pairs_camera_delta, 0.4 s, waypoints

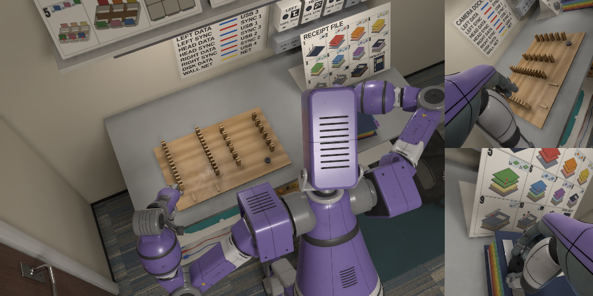R 448 -181 1593, 4 46 89, 34 -84 42, 27, tips 15 26 124, 24 68 126, 6 68 125, -10 40 66. L -149 195 1233, 4 46 89, -20 87 -45, 96, tips 15 12 123, 21 -106 124, 4 -106 125, -13 -107 122. Base. Camera 1432, -4 -46 -89

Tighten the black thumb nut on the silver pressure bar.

R: position x=+1 y=+0 z=+0 rotation rx=+0.0 ry=+0.0 rz=+0.2 grip=-26 thumb thumb_x=+2 thumb_y=+17 thumb_z=-4 index index_x=-1 index_y=-12 index_z=-2 middle middle_x=+0 middle_y=-10 middle_z=-2 ring ring_x=+0 ring_y=+0 ring_z=-2 | L: position x=+0 y=+0 z=+0 | base forward=+0 left=+0 turn_left=+0.0
